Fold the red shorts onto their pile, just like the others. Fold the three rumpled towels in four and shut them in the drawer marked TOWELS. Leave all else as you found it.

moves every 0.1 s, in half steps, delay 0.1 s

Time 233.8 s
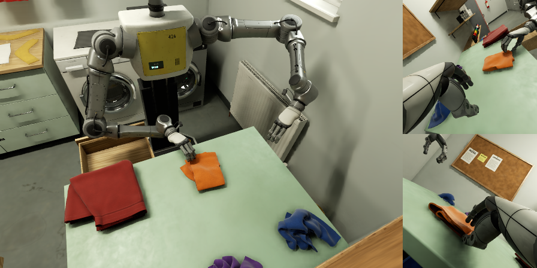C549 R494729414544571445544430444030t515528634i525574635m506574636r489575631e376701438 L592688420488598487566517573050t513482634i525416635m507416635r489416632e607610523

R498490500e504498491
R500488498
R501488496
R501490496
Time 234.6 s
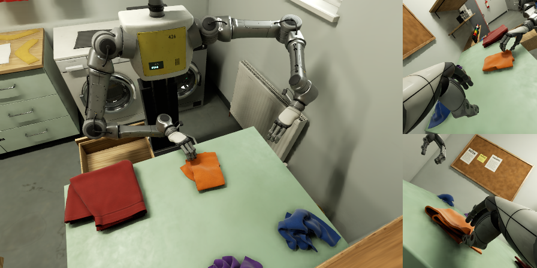C549 R495726412544571445544430444030t515528634i525574635m506574636r489575631e377700436 L592688420488598487566517573050t513482634i525416635m507416635r489416632e607610523

hold
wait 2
Rt500503500i500498500m500496499r500497500
Rt501504501i500496501m500495500r500496500
Rt501504500m500495500
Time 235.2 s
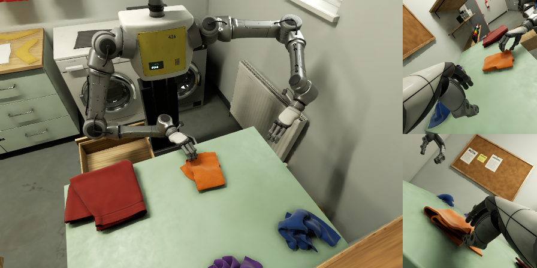C549 R496726412544571445544430444030t515528634i525574635m506574635r489575631e378700435 L592688420488598487566517573050t513482634i525416635m507416635r489416632e607610523

Rt501504500i500496500m500496500r500496500
Rt501505500i500493500m500495500r500496500
Rm500495500r500496500
Rt501504500i500494500m500495500r500496500
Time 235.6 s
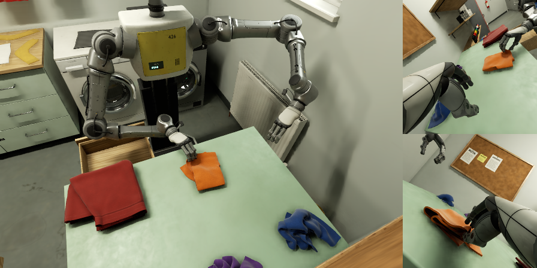C549 R496726412544571445544430444018t516533634i525568636m506567635r489569631e378700435 L592688420488598487566517573050t513482634i525416635m507416635r489416632e607610523

Rt501505500i500493500m500495500r500496500
Rt501505500i500493500m500495500r500496500
Ri500493500m500495500r500496500
Rt501505500i500492499m500495500r500496500
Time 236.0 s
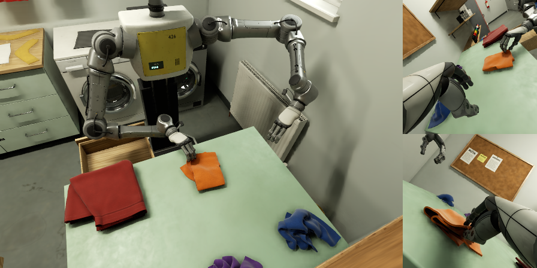C549 R496726412544571445544430444006t516538635i525560636m506561636r489564631e378700435 L592688420488598487566517573050t513482634i525416635m507416635r489416632e607610523

Rt501507499i500492498m500494499r500496500
Rt501506499m500494499r500496500
Rt501504499i499497499m500493499r500496500
Rt502513497i497493498m500496498r500494500
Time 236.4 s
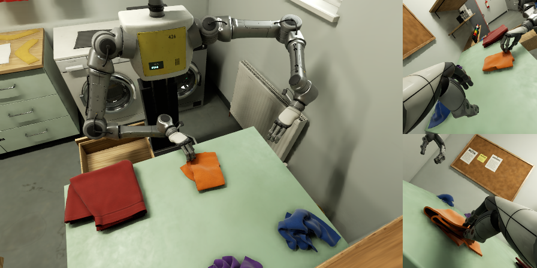C549 R496726412544571445544430444003t516537636i526556636m506558637r489560631e378700435 L592688420488598487566517573050t513482634i525416635m507416635r489416632e607610523

Rt504530489i495485494m499492495r500493500
Rt506545478i493476488m499488492
Rt507548474i493474487m499485492
Rt507547474m499485492
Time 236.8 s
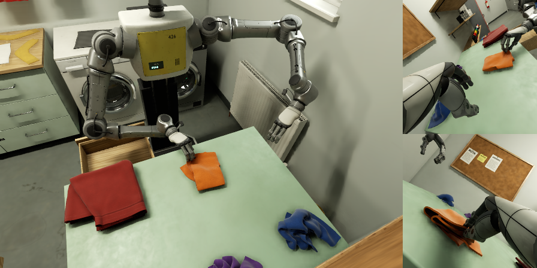C549 R496726412544571445544430444001t516539636i525554636m506557636r489552631e378700435 L592688420488598487566517573050t513482634i525416635m507416635r489416632e607610523

Rt507546475
Rt507547474m496484491
Rt507547474
Rt507547474
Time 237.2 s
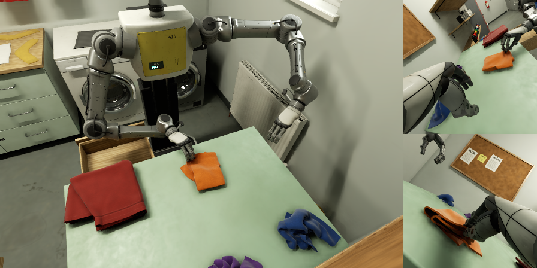C549 R496726412544571445544430444000t517539635i525553635m508558637r489551631e378700435 L592688420488598487566517573050t513482634i525416635m507416635r489416632e607610523

Rt507547474
Rt507547474
R498496498t507547474
R498488498t507547474
R500478498t507547474
R501470496t507547474
